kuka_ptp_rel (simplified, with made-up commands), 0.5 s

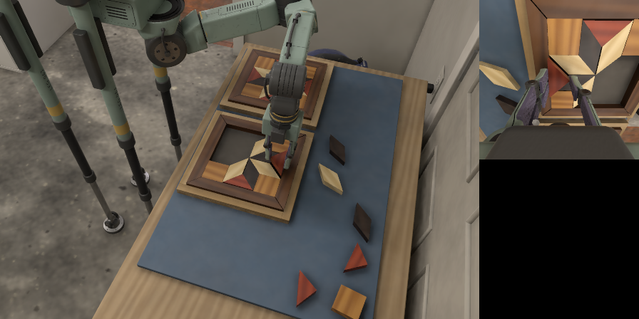R joints -31 101 78 114 -105 -96 5, 610 -199 78, 0 0 -100, -100 0 0, 38. Torso joints 609. Base. Camera 716 -826 878, -19 58 -79, 95 31 0

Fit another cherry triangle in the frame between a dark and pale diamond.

PTP_REL {A1 0.06, A2 -0.30, A3 0.41, A4 0.35, A5 0.55, A6 0.25, A7 -0.34}
GRIP(34.2)
